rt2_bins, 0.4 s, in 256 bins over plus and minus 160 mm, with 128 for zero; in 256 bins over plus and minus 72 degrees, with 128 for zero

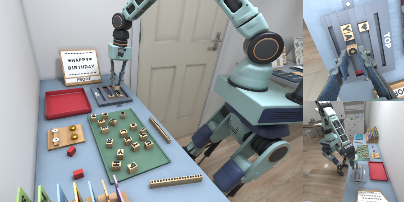R 535 -267 72, 9 4 -100, 95 29 10, 23. Base. Camera 546 547 427, -21 -85 -48, -98 19 9

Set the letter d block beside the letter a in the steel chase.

0 126 132 117 127 128 128 231 128 128 128
